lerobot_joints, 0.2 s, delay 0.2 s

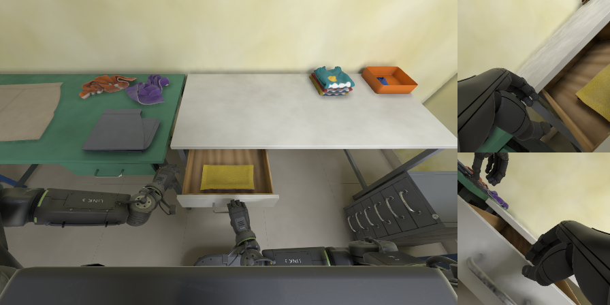R joints 16 31 -95 104 -70 -73 104, 329 -8 763, 65 18 -74, 71 20 67, 7, tips 12 29 104, 17 49 105, 4 49 105, -11 50 102, -23 51 92. L joints 63 61 -122 122 -34 -59 115, 429 201 819, 42 -8 -90, -89 18 -43, 34, tips 12 -16 105, 17 -63 105, 3 -62 105, -10 -63 102, -24 -65 92. Torso joints 749. Base. Head 0 54. Camera 125 1 1410, 58 0 -81, 0 -100 0
{"right_j1.pos": 16.0, "right_j2.pos": 30.8, "right_j3.pos": -95.4, "right_j4.pos": 104.5, "right_j5.pos": -70.2, "right_j6.pos": -72.8, "right_j7.pos": 104.4, "right_grip.pos": 9, "right_thumb_x.pos": 12.1, "right_thumb_y.pos": 29.3, "right_thumb_z.pos": 104.0, "right_index_x.pos": 17.3, "right_index_y.pos": 49.3, "right_index_z.pos": 105.0, "right_middle_x.pos": 3.8, "right_middle_y.pos": 49.4, "right_middle_z.pos": 104.9, "right_ring_x.pos": -10.8, "right_ring_y.pos": 49.8, "right_ring_z.pos": 102.5, "right_little_x.pos": -23.3, "right_little_y.pos": 51.2, "right_little_z.pos": 92.1, "left_j1.pos": 63.1, "left_j2.pos": 61.3, "left_j3.pos": -121.5, "left_j4.pos": 122.3, "left_j5.pos": -34.2, "left_j6.pos": -58.7, "left_j7.pos": 115.1, "left_grip.pos": 42, "left_thumb_x.pos": 12.4, "left_thumb_y.pos": -15.8, "left_thumb_z.pos": 104.7, "left_index_x.pos": 17.3, "left_index_y.pos": -62.6, "left_index_z.pos": 105.2, "left_middle_x.pos": 3.1, "left_middle_y.pos": -62.0, "left_middle_z.pos": 105.5, "left_ring_x.pos": -10.4, "left_ring_y.pos": -62.6, "left_ring_z.pos": 102.3, "left_little_x.pos": -23.6, "left_little_y.pos": -64.7, "left_little_z.pos": 91.7, "t1.pos": 749.5, "forward.pos": 0.0, "left.pos": 0.0, "turn_left.pos": 0.0, "pan.pos": -0.1, "tilt.pos": 54.3}

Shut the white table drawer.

{"right_j1.pos": 10.2, "right_j2.pos": 25.1, "right_j3.pos": -89.7, "right_j4.pos": 94.3, "right_j5.pos": -77.4, "right_j6.pos": -72.5, "right_j7.pos": 109.1, "right_grip.pos": 9, "right_thumb_x.pos": 12.1, "right_thumb_y.pos": 29.1, "right_thumb_z.pos": 104.0, "right_index_x.pos": 17.2, "right_index_y.pos": 49.3, "right_index_z.pos": 105.0, "right_middle_x.pos": 3.8, "right_middle_y.pos": 49.4, "right_middle_z.pos": 104.9, "right_ring_x.pos": -10.8, "right_ring_y.pos": 50.2, "right_ring_z.pos": 101.7, "right_little_x.pos": -23.2, "right_little_y.pos": 51.1, "right_little_z.pos": 92.1, "left_j1.pos": 62.2, "left_j2.pos": 63.4, "left_j3.pos": -122.5, "left_j4.pos": 123.1, "left_j5.pos": -38.4, "left_j6.pos": -57.2, "left_j7.pos": 116.1, "left_grip.pos": 42, "left_thumb_x.pos": 12.4, "left_thumb_y.pos": -15.9, "left_thumb_z.pos": 104.7, "left_index_x.pos": 17.2, "left_index_y.pos": -62.6, "left_index_z.pos": 105.3, "left_middle_x.pos": 3.1, "left_middle_y.pos": -62.2, "left_middle_z.pos": 105.5, "left_ring_x.pos": -10.3, "left_ring_y.pos": -62.7, "left_ring_z.pos": 102.3, "left_little_x.pos": -23.2, "left_little_y.pos": -64.0, "left_little_z.pos": 92.4, "t1.pos": 749.1, "forward.pos": 0.0, "left.pos": -0.1, "turn_left.pos": 0.0, "pan.pos": -0.1, "tilt.pos": 54.3}
